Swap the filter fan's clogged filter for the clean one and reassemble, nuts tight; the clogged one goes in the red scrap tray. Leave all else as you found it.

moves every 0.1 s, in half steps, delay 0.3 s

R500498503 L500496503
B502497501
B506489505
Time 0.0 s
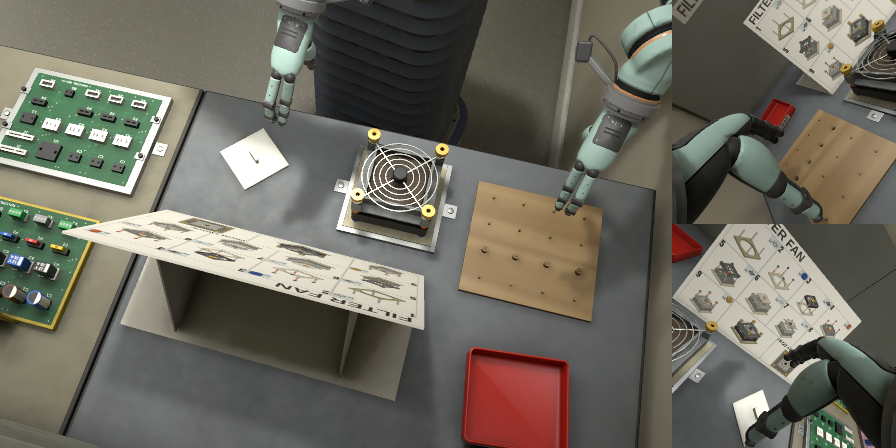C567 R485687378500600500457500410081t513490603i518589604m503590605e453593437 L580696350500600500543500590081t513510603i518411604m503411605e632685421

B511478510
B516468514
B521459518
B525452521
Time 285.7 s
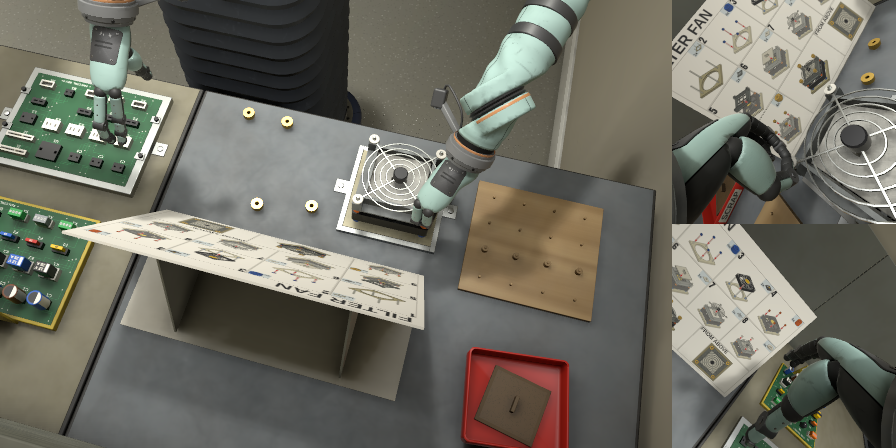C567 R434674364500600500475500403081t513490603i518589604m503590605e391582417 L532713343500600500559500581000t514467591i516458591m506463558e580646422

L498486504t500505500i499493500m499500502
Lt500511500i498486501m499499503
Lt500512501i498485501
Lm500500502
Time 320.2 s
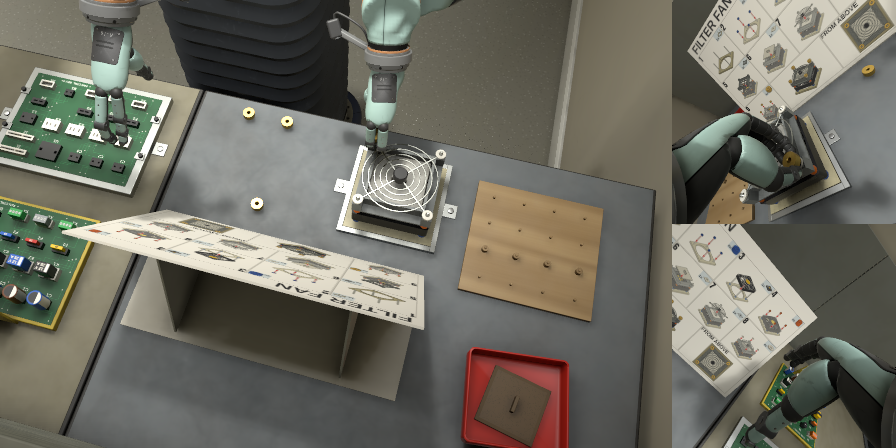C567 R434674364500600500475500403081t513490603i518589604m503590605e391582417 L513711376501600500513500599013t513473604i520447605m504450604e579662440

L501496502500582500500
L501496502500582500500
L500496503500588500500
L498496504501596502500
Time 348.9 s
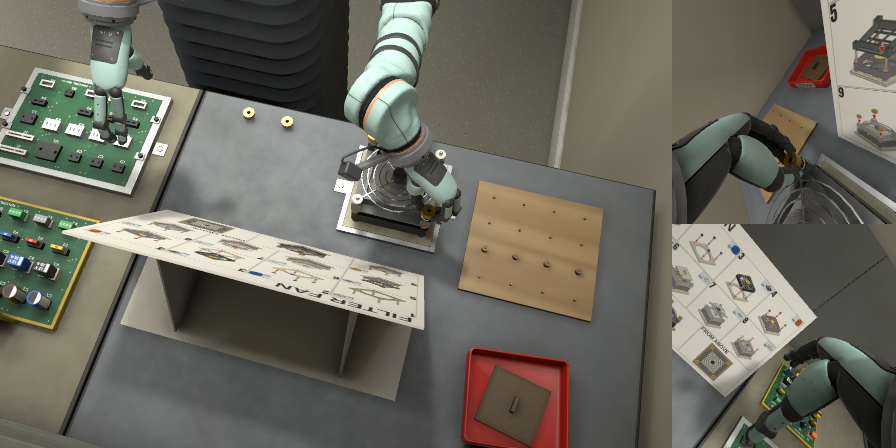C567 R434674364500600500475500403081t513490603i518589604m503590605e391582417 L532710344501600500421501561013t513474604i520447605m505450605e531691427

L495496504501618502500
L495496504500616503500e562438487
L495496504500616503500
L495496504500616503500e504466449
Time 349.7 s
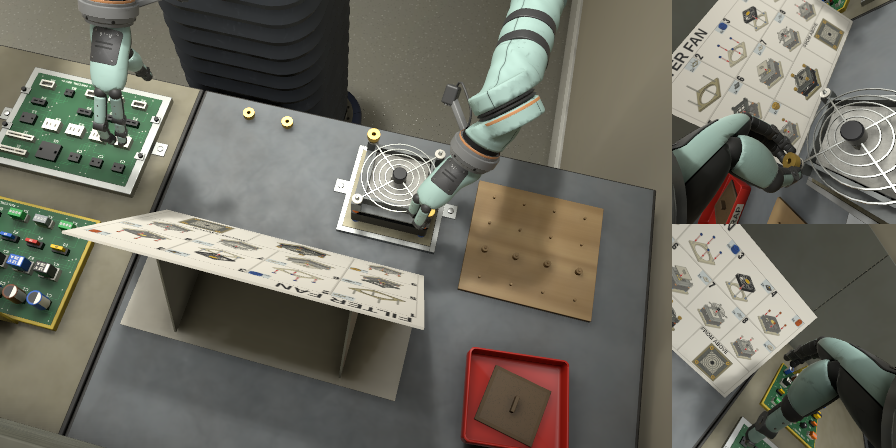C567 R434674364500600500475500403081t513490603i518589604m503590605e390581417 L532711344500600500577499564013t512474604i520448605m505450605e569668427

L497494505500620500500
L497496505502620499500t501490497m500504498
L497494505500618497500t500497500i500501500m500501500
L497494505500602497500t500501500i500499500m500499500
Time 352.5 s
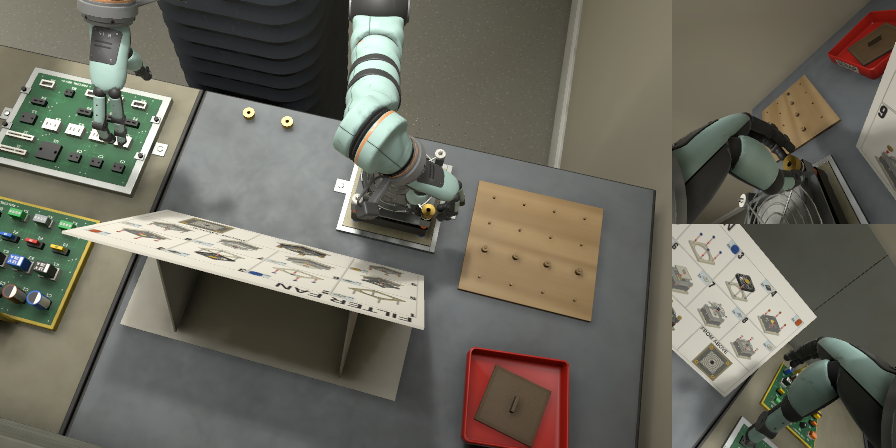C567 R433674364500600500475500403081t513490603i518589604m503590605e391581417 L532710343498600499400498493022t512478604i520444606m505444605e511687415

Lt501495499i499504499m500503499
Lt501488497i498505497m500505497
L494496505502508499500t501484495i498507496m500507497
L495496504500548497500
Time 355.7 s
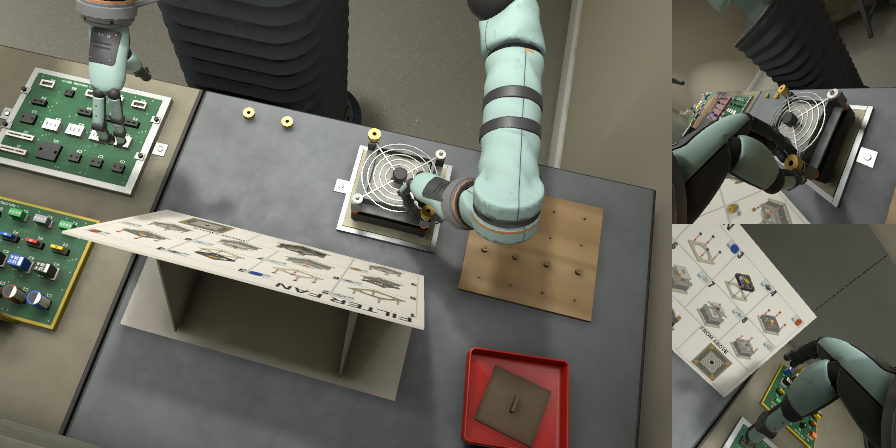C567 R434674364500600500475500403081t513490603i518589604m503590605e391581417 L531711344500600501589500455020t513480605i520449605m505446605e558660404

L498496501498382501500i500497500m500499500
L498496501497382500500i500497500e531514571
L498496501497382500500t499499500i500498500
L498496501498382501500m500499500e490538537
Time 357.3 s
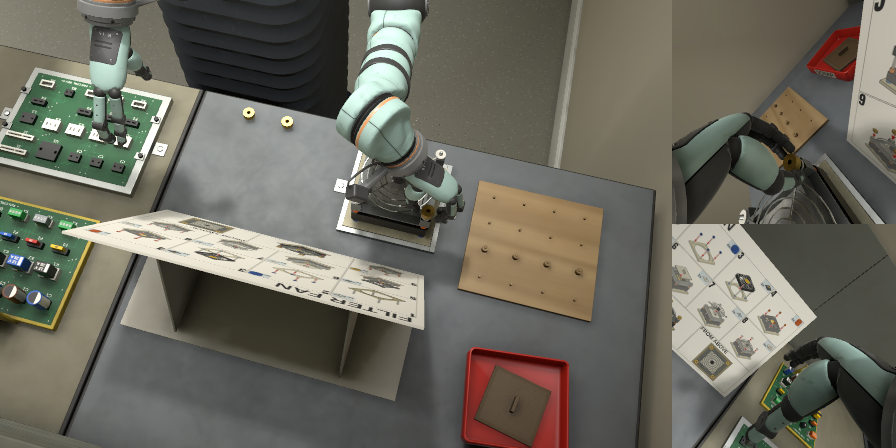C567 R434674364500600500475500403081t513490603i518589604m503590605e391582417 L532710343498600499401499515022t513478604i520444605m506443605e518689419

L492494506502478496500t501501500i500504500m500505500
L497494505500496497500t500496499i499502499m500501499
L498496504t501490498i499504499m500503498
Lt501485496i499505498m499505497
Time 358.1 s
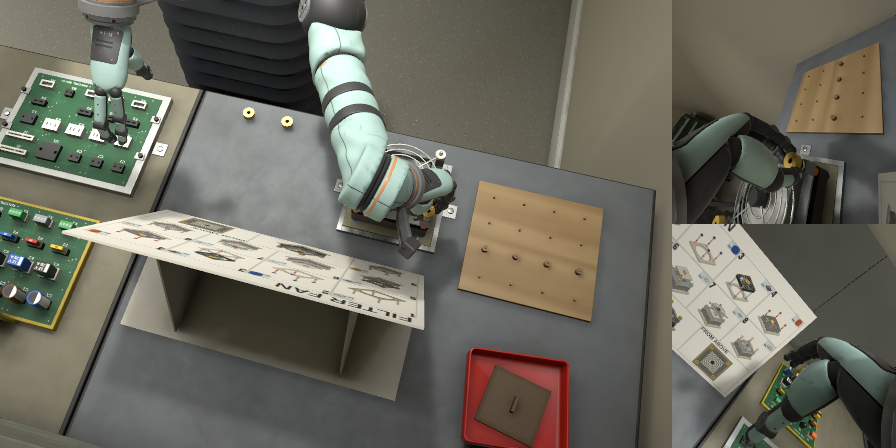C567 R434674364500600500475500403081t513490603i518589604m503590605e391581417 L531711344501600500418501443014t513474604i520448605m506449605e497676404

L500496503500618500500t500491497e617556574
L498496501500618500500t500489497i499506498m500505498
L498496501500618500500t500488496i499507498e651510559
L498496501500618503500t500488496i499508498m500506498
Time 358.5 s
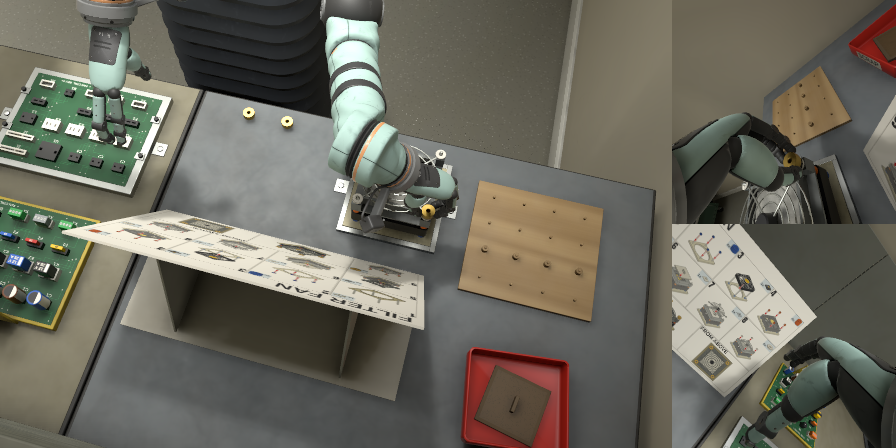C567 R433674364500600500475500403081t513490603i518589604m503590605e391581417 L532711344501600500400501498014t513474604i520447605m505449605e508687416

L497496503501618502500
L497496503501618502500
L497496503500620503500
L495496504501618504500
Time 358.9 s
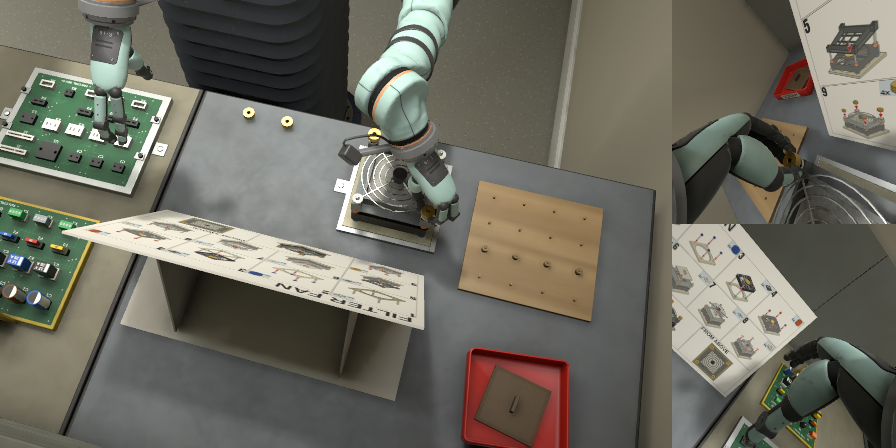C567 R434674364500600500475500403081t513490603i518589604m503590605e391582417 L532711344501600500436501577013t513473604i520447605m505449605e539690430

L495496504501616504500
L497496503500616503500e534446466
L498494501500616503500
L496494501501618502500e481474430
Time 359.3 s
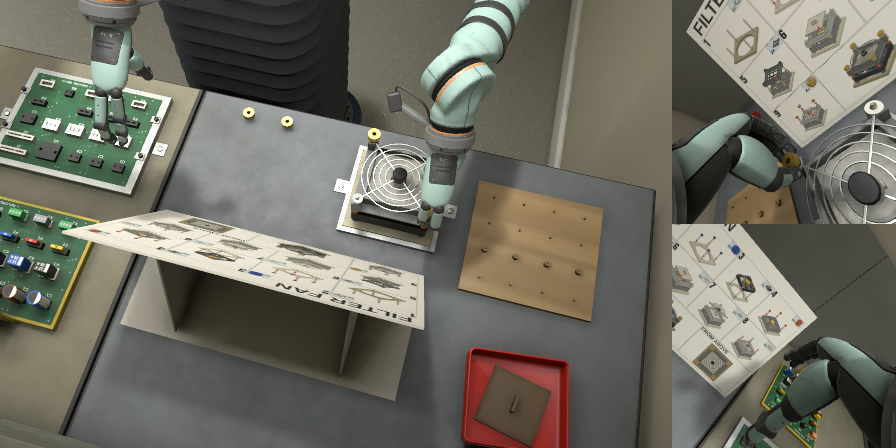C567 R434674364500600500475500403081t513490603i518589604m503590605e391582417 L532711344501600500521500598013t511473604i520448605m504448605e565676434

L496496501501618502500
L497496503500618503500
L497494503501618502500t503486496i499504498m501504498
L497494503500618500500
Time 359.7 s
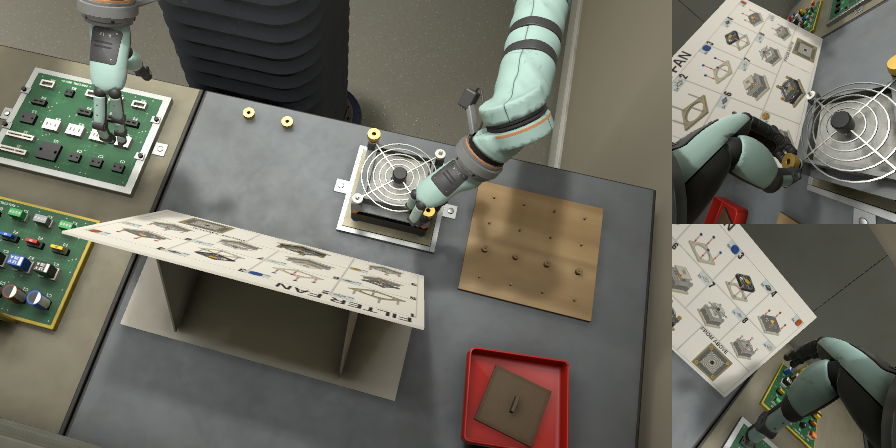C567 R434674364500600500475500403081t513490603i518589604m503590605e390581417 L532711344501600500589499546013t511474604i520449605m504449605e568667423

L497494503500618500500t502489497i499503499m500503499
L495494504500616497500t500496499i500502500m500501500
L497494503500600497500t499500500i500500501m499499500
L498494504500520497500t498501500i500499500m500498500
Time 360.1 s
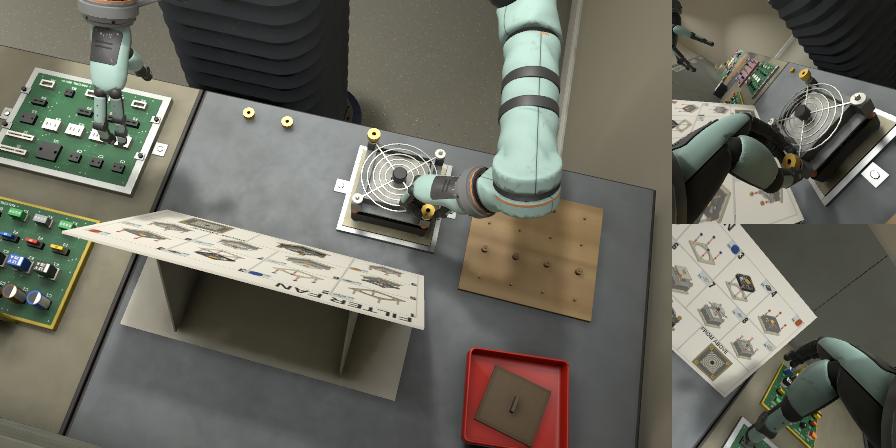C567 R434674364500600500475500403081t513490603i518589604m503590605e391581417 L532711344499600500591501459013t512475604i520449605m505450604e556660403

L498494504500432497500t498502500i500499500m500497500
L501496504500390500500t499502499i500498499m500497500
L503496503500382500500
L501494502500380500500i500498500
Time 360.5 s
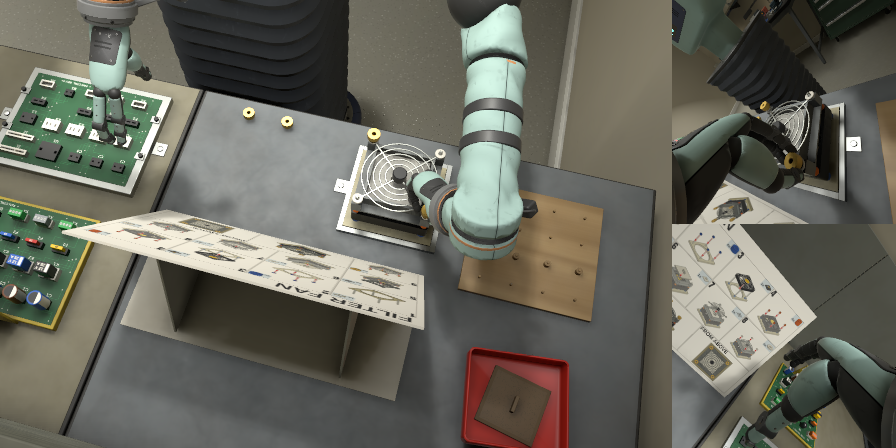C567 R433674364500600500475500403081t513490603i518589604m503590605e391581417 L531711344499600501555501416016t512477605i520448606m505449604e546655393

L498494501498380501500t501500500m500499500
L498494501497382500500t501499501i500498501m500497501
L498494501497382500500t501499501
L498496501498382501500i500498500e531516571
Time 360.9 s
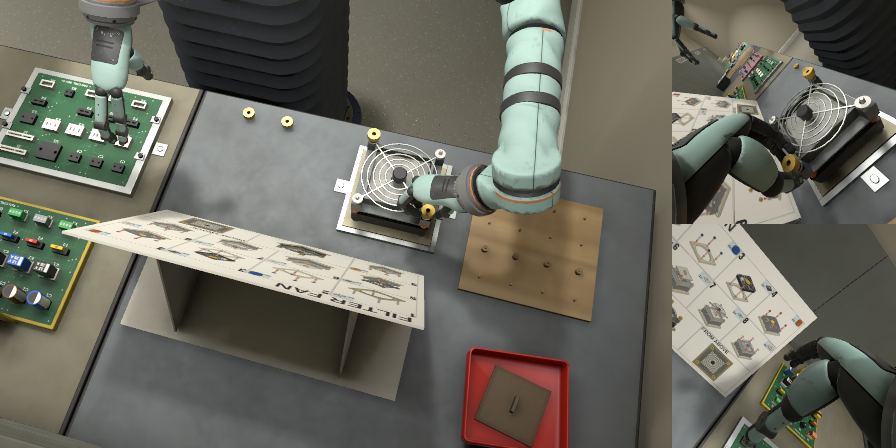C567 R434674364500600500475500403081t513490603i518589604m503590605e391581417 L532711344500600501599500486020t511479604i520446605m505447604e562661409

L498496501498382501500t501500500m501499500
L497494500497382503500t501500500e490538537
L497494500496382501500
L499494498497380500500
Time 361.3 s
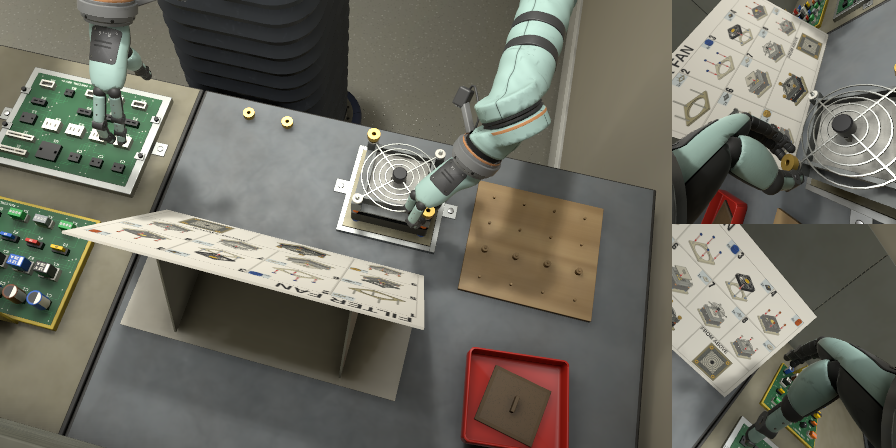C567 R433674364500600500475500403081t513490603i518589604m503590605e391581417 L531711344501600501573499568022t512478605i520444606m505444605e572665427

L499494498497378500500e406576488
L499492498497380497500
L500492500497380497500
L498494501499380498500
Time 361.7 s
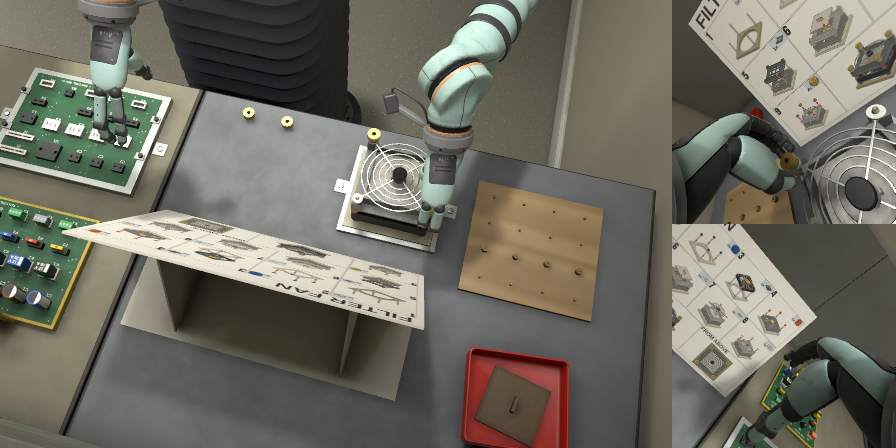C567 R434674364500600500475500403081t513490603i518589604m503590605e391582417 L531711344499600501493499600023t512478605i520443605m506443605e565675432

L498494501500380497500
L498496501502380496500
L498496504500380497500t500497500i500502500m500503500
L498496504500380497500t500495500i500505500m500505500
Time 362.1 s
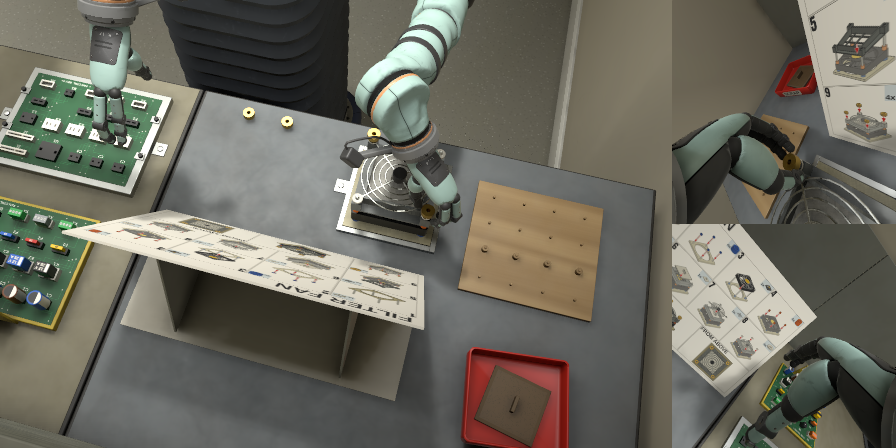C567 R434674364500600500475500403081t513490603i518589604m503590605e391581417 L532711344498600499418499557023t512478605i520443605m506443605e536689425

L494496505503390497500t500495500m500505500
L491496505503434497500t501499500i500505500m500505500
L494496505502478496500i500505500m500501500
L498496504500496497500t501495499i499502500m500503499
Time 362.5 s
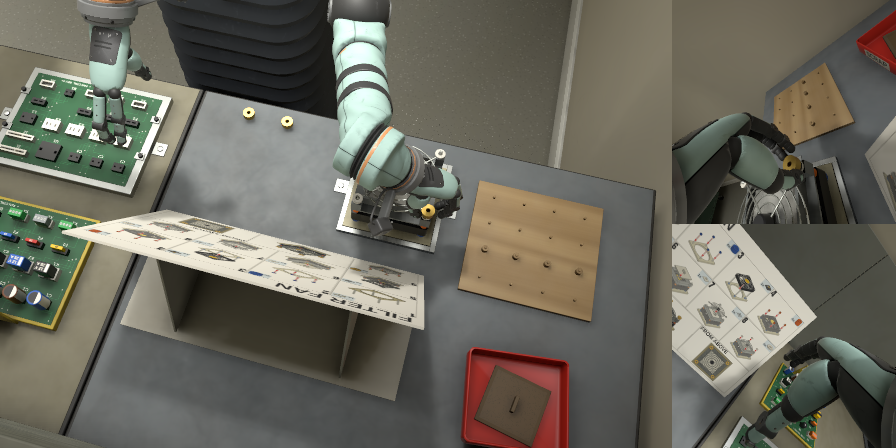C567 R433674364500600500475500403081t513490603i518589604m503590605e391581417 L532711343499600499405499470020t512478605i520445605m506446605e504683410

Lt501489497i499504498m499505497
L497496503500508500500t501487497i499504498
L498496501500548500500t501492498i499503499m500503499e514534532
L500494503500592500500t500494498
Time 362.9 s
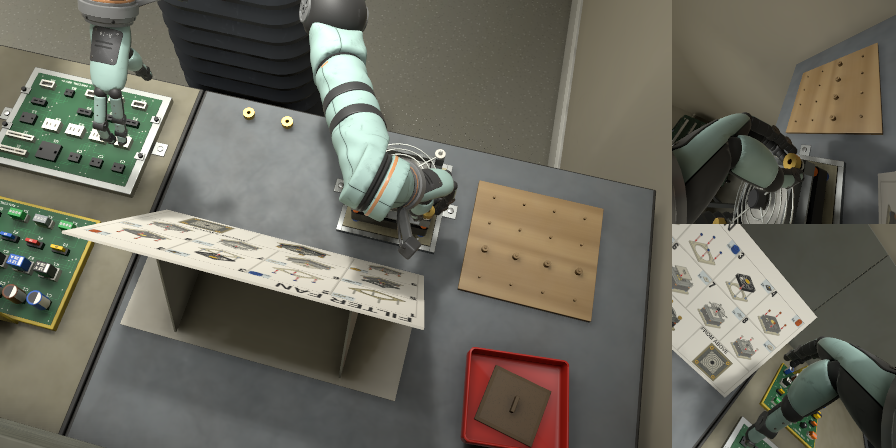C567 R434674364500600500475500403081t513490603i518589604m503590605e391581417 L532711344500600500417500444016t513476605i521449606m506448606e498676404

L500494503500612500500
L500496503500618500500e616556575
L500496503498618501500
L500496503500618500500e650510560
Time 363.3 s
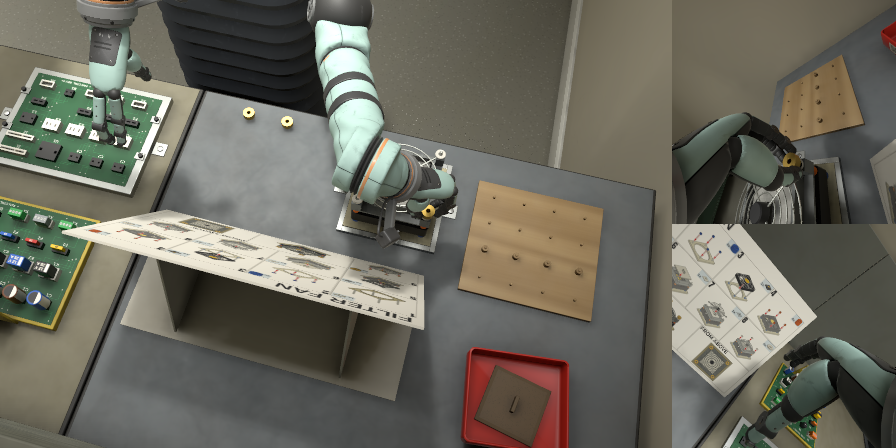C567 R433674364500600500475500403081t513490603i518589604m503590605e391581417 L532711344500600500403500476014t513474605i520447606m505448605e502683411

L497496503500618500500
L497496503501618502500
L497496503501618504500
L497496503501618504500t499495499
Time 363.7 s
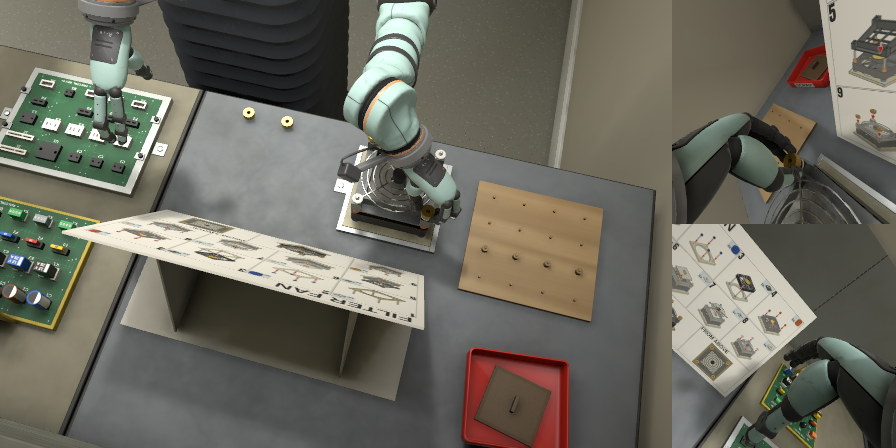C567 R434674364500600500475500403081t513490603i518589604m503590605e391581417 L532711344501600500421501561014t513474604i520448606m506448606e530692427

L497496503500618503500
L498494504500616503500
L500494503501616502500e539444465
L500494500501616502500
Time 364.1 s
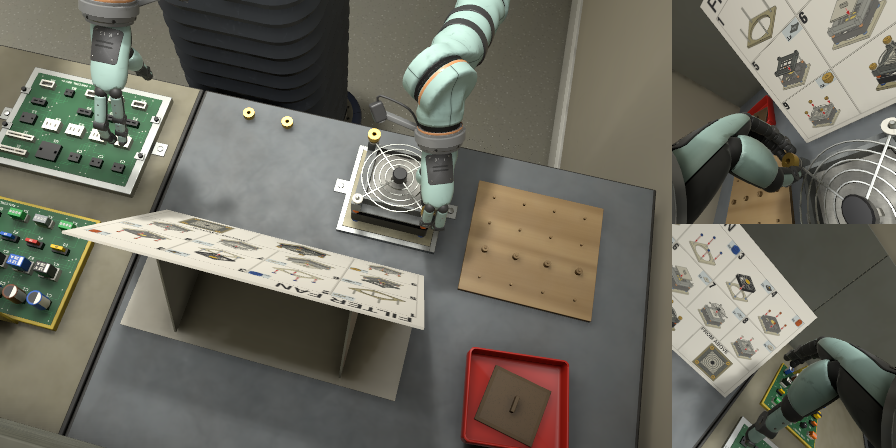C567 R434674364500600500475500403081t513490603i518589604m503590605e391581417 L531711344501600500499500600014t512474604i520447606m506447606e560681434

L500494500500618503500e483474430
L498494501500618503500t501495499i500501499
L497494500500618503500
L497494500501618502500
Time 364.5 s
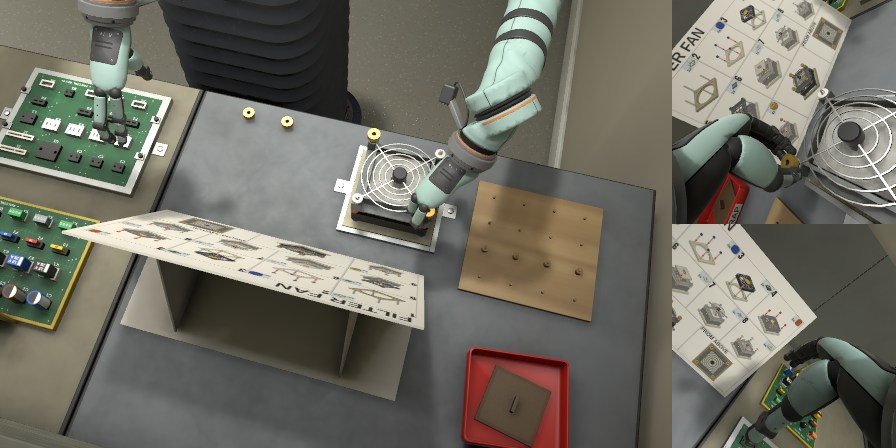C567 R434674364500600500475500403081t513490603i518589604m503590605e390582417 L531711344501600501577499564014t512474604i520449605m506447606e569668427

L496494501500618500500t497494499m500502499
L496492501499618498500t497496499
L496494501500618497500t498499500i500500501m500501500
L496494501500602497500t499501500i500499500m500499500
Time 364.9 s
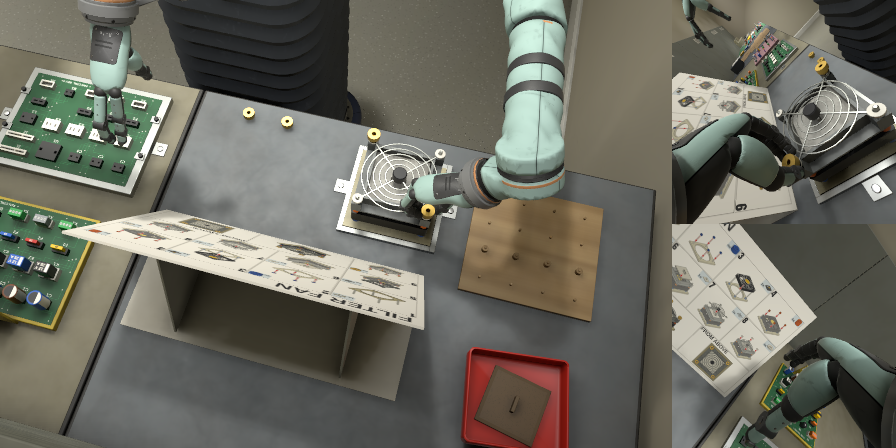C567 R434674364500600500475500403081t513490603i518589604m503590605e391582417 L532711344499600500598501481014t515475605i520449605m506448605e560662408

L496492501500518497500t499501500i500498500m500498500
L497494503500430497500t499501500i500497500m500497500
L501496504499392498500t499502499i500497500m500497500
L502496506500392500500i500498500
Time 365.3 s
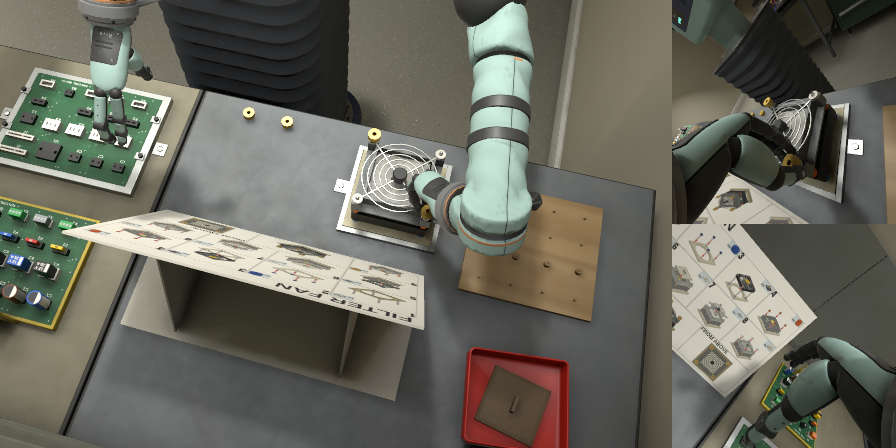C567 R434674364500600500475500403081t513490603i518589604m503590605e391581417 L532711344499600500551501414016t516476605i520448605m506448605e545655393

L501494504498432501500
L498494501498474501500t499500500m500498500
Lt498499500i500499500
hold
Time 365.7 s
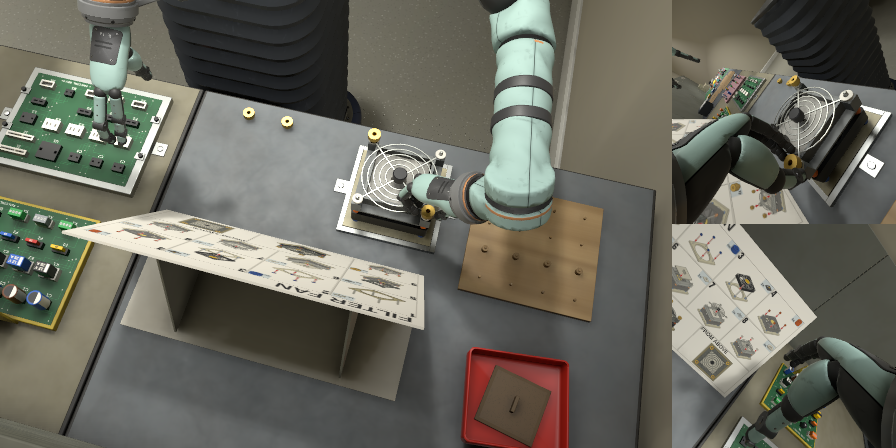C567 R434674364500600500475500403081t513490603i518589604m503590605e391581417 L531711344500600501592500462021t515479605i520445605m506445605e557659404

Li500499500
hold
L502496506t499499500
L501496507
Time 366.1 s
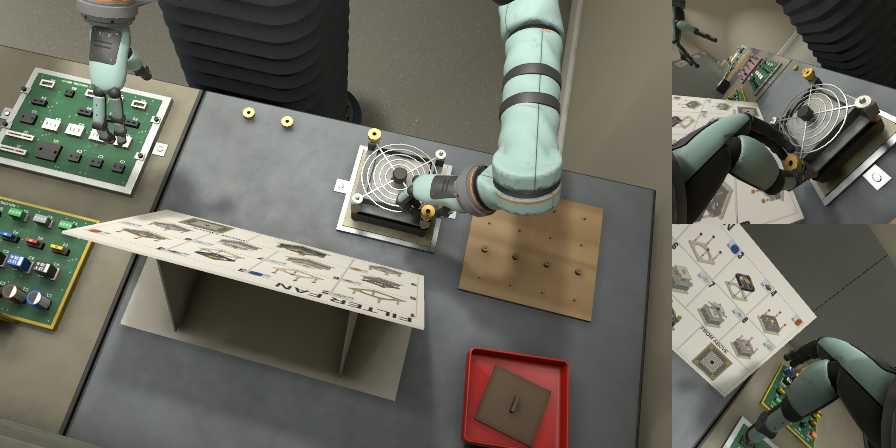C567 R433674364500600500475500403081t513490603i518589604m503590605e390582417 L531711344499600500596501473022t514479604i520444605m506443605e559660406

hold
hold
hold
hold
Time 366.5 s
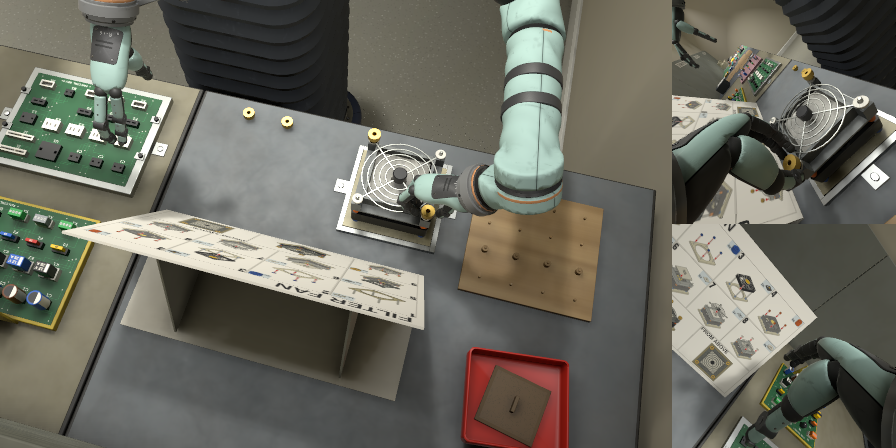C567 R434674364500600500475500403081t513490603i518589604m503590605e391581417 L532711344499600500596501473022t513478604i520444605m506443605e560660406

Lt500495500i500504500m500505500
L500496503499506498500
L500496503499532498500t500501500i500504500m500505500
L498498501500560500500t500502500i500504500m500503500
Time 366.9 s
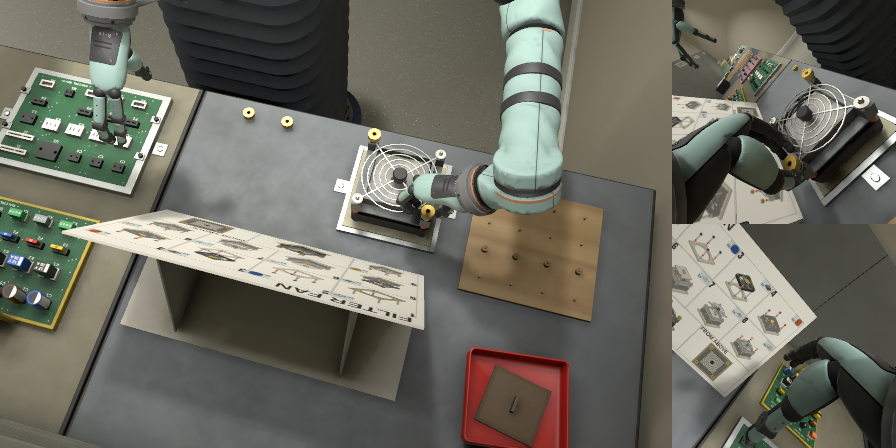C567 R434674364500600500475500403081t513490603i518589604m503590605e391582417 L532711344499600500596501473022t513478604i520444605m506443605e560660406

L498496501502576499500i500504501m500500499
L497496503500584497500i500504500
L498496501499580498500t500491498i499502499m500505498
L500494503500574500500t501483495i499506497m499509497
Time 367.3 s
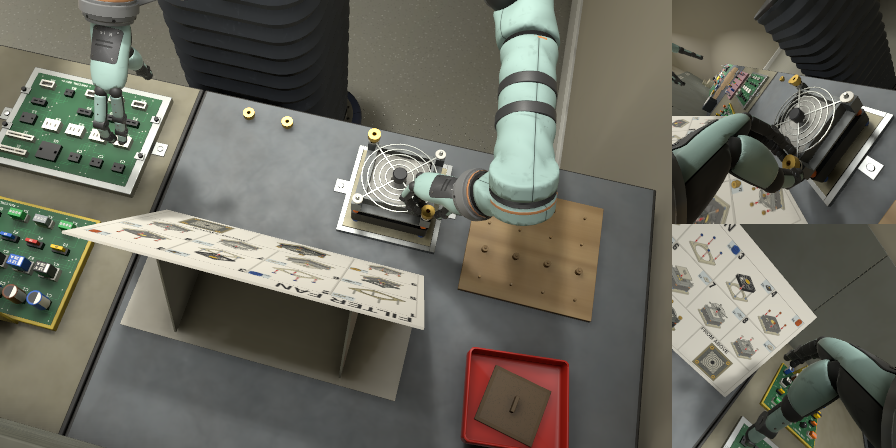C567 R434674364500600500475500403081t513490603i518589604m503590605e391581417 L532711344499600500587501451017t513477605i520448605m506447606e555658401

L500494503500564500500t502478492i498510495m499511496e467476476
L500494503499550498500t501484495i499508497m499507497
Lt499496499i499503499m500501499
L498494504499500498500t498502500i500499500m501498500
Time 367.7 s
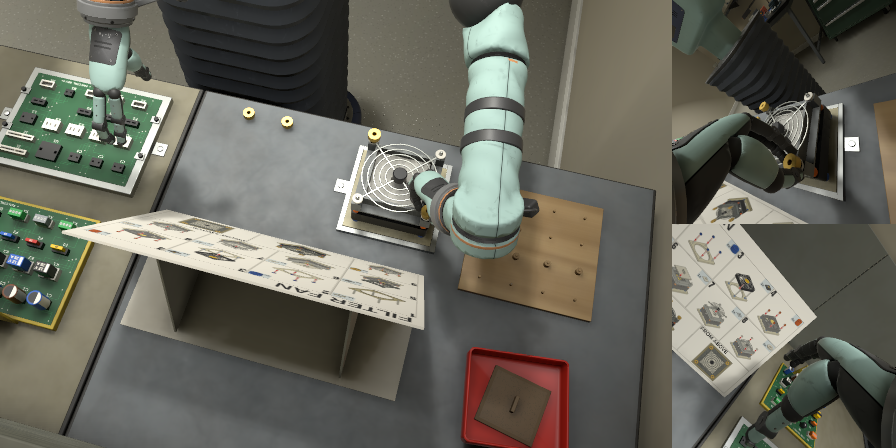C567 R433674364500600500475500403081t513490603i518589604m503590605e391581417 L532711344499600500543501410014t513476604i520449605m506449605e544654392

L498494504500486500500t498503500i500498500m501497500
L498496504500478500500t498503500i500498500m501497500
L498496504500476500500t499503500i500498500m500497500
L498496504500480500500t499505500i500494500m500494500
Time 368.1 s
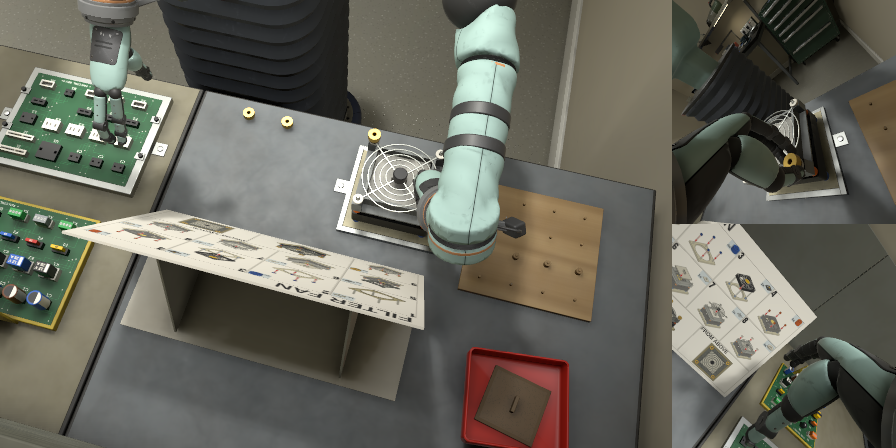C567 R434674364500600500475500403081t513490603i518589604m503590605e391581417 L532711344500600500524500403015t515475604i520448605m505449605e542652390

L498496504500490500500t499504500i500494500
Lt499502500
hold
Lm500499501
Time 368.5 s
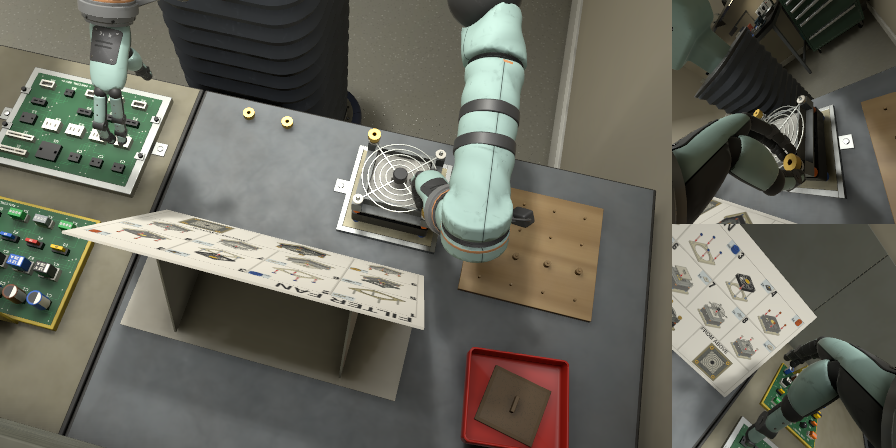C567 R434674364500600500475500403081t513490603i518589604m503590605e391581417 L532711344500600500539500408022t513479604i520445605m506445605e544652391

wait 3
L495494504
hold
L498496504
hold
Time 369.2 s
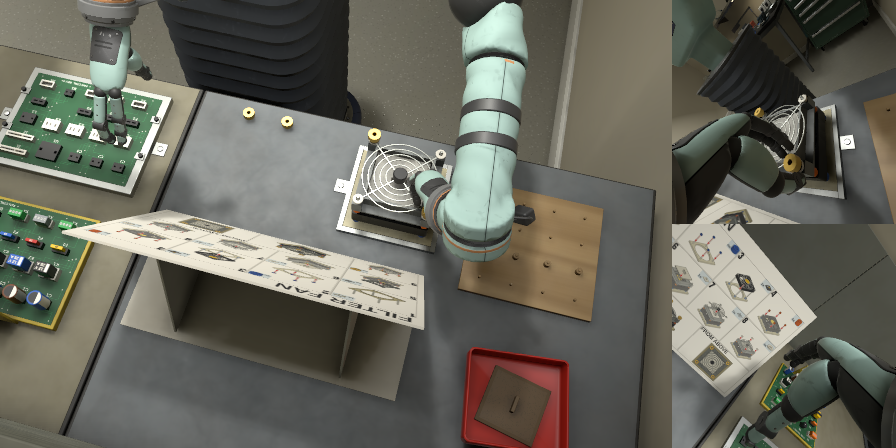C567 R434674364500600500475500403081t513490603i518589604m503590605e391581417 L532711344500600500540500408029t512481604i520440605m506441606e544652391

hold
L495468507500496500500
L486444514500490500500
L458456543500480500500
L427480575500472500500
L413492589500468500500
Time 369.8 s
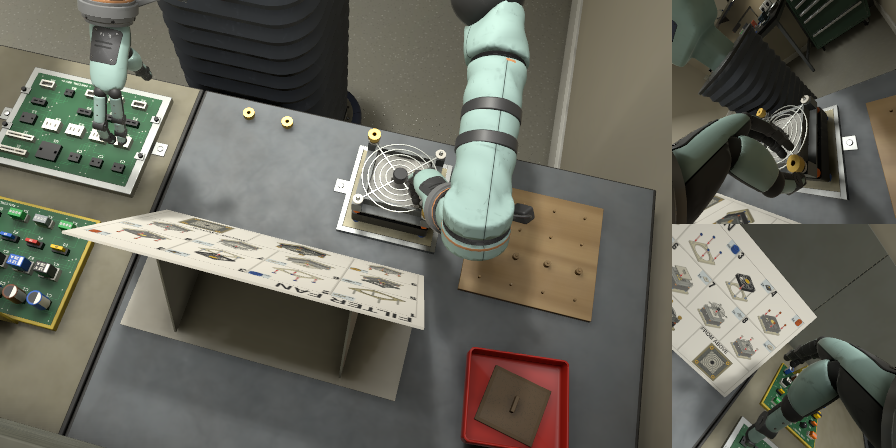C567 R434674364500600500475500403081t513490603i518589604m503590605e391581417 L531708344500600500541500409029t512481604i520440605m506441606e546651392

L408494590501468502500
L407496588503468503500
L409498587503466503500
L410498586500466503500
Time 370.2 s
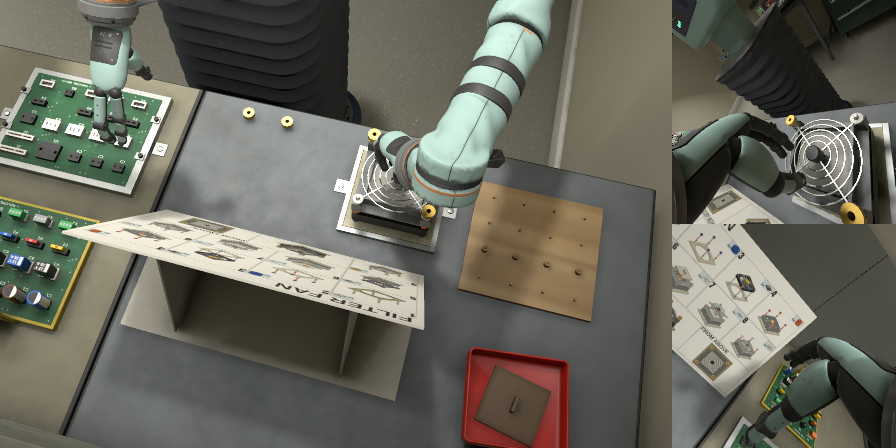C567 R434674364500600500475500403081t513490603i518589604m503590605e391581417 L518703357501600499557499418029t512481604i520440605m506441606e559653401

L410498589500468503500
L410502589501468502500
L415512585501466502500
L432548565500462503500
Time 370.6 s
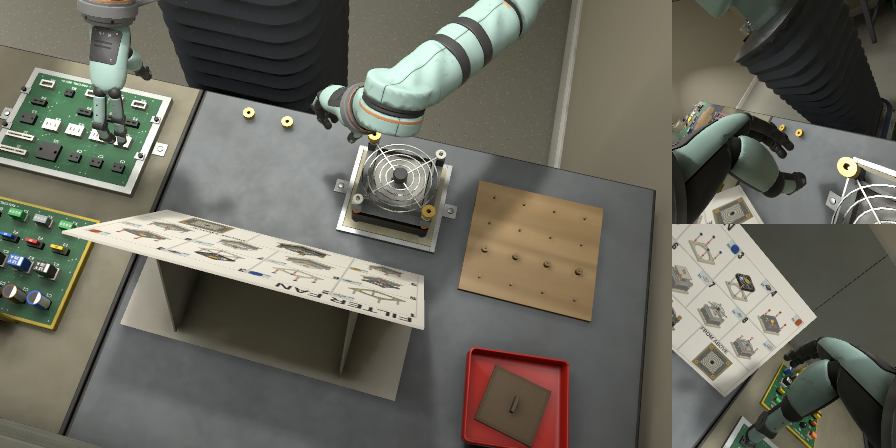C567 R434674364500600500475500403081t513490603i518589604m503590605e391581417 L498703375501600499576499435029t512481604i520440605m506441606e563660410

L457582542500462503500
L478586521500470503500e480562566
L494572508501478502500
L498540504500488500500
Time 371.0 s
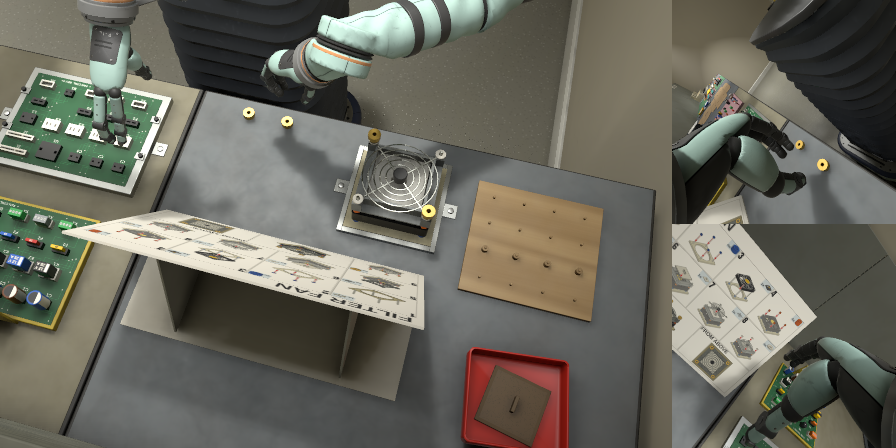C567 R434674364500600500475500403081t513490603i518589604m503590605e391581417 L481708392501600500590499456029t512481604i520440605m506441606e561670418

hold
hold
L498498501
L498502501
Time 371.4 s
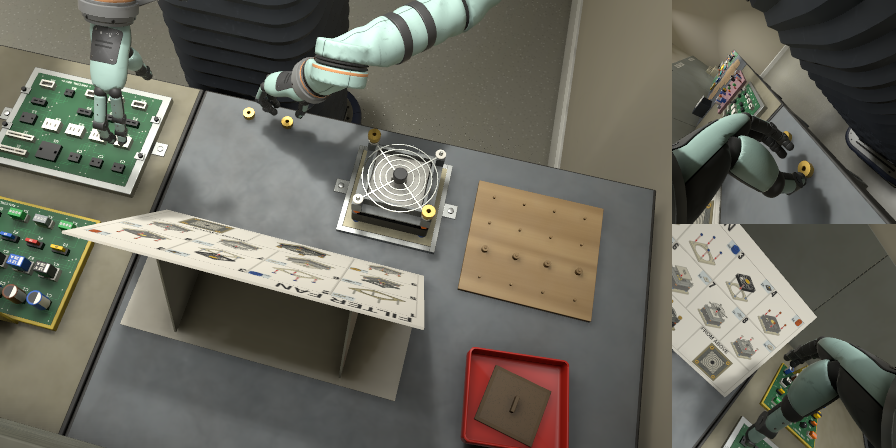C567 R434674364500600500475500403081t513490603i518589604m503590605e391582417 L478724395500600500596500472029t512481604i520440605m506441606e558680428

L497516503
L497530503498498501500
L498532501
L497524503
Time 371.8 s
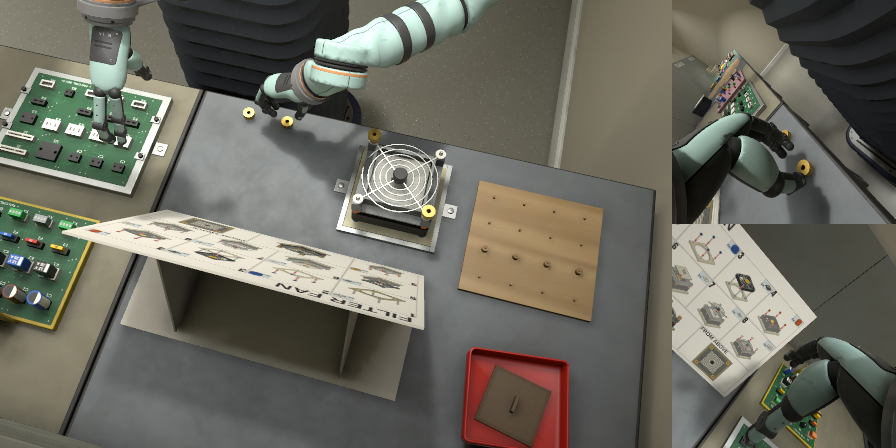C567 R434674364500600500475500403081t513490603i518589604m503590605e391582417 L478725394500600500596500472029t512481604i520440605m506441606e558680428

L498512501
hold
hold
Lt500498500i500503500m500503500
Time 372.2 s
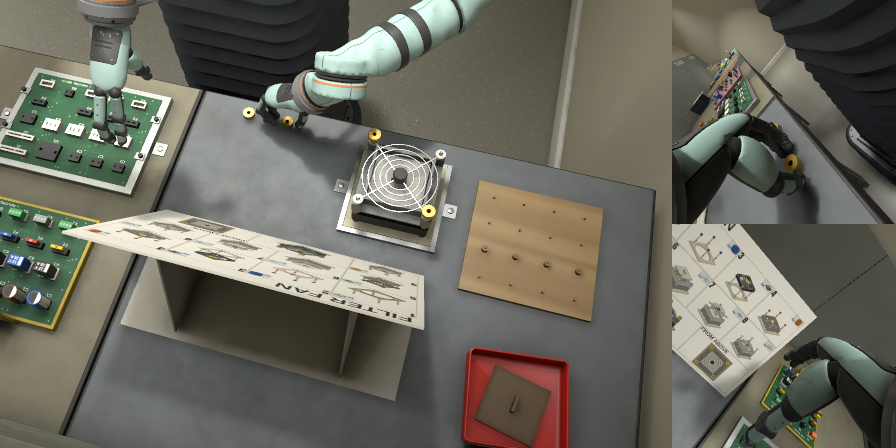C567 R434674364500600500475500403081t513490603i518589604m503590605e391582417 L478731395499600500596500473029t512481604i520440605m506441606e556682431

Lt500495500i500505500m500506500
Li500505500
Lt500496500i500505500m500506500
Lt500496500i500505500m500506500
Li500505500m500506500
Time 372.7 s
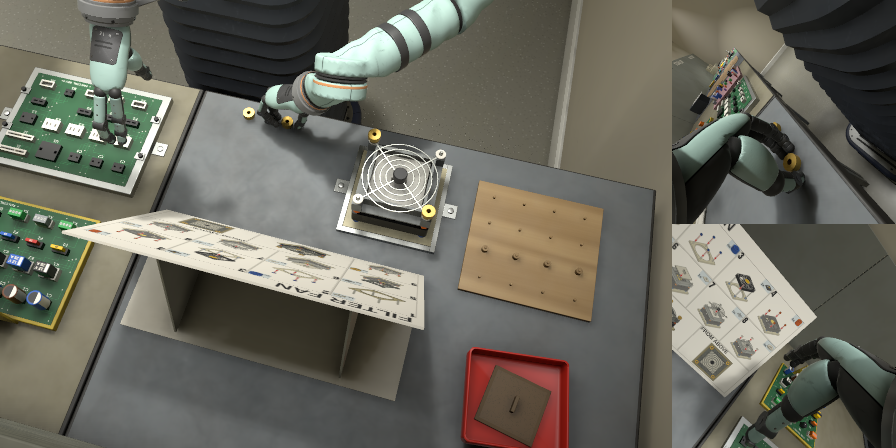C567 R434674364500600500475500403081t513490603i518589604m503590605e391582417 L478731394499600500596500473022t513479604i520444605m506444606e556682431

Lt500501500i500506500m500501499
Lt500498500i500501500m500502499
Lt501494499i499501499m499503498
hold
